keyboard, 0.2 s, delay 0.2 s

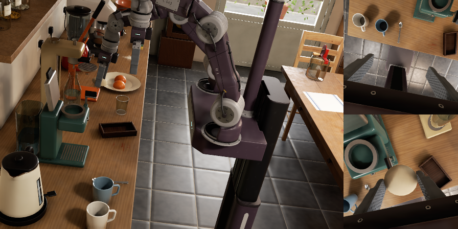R -174 809 1619, -15 99 -1, 12 3 99, 65. L -35 613 1398, 0 100 0, -1 0 100, 110. Camera 1148, 8 49 87, 99 -16 0

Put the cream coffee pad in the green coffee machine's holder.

R> a21 f7 s34 i1 q7 j1 x3
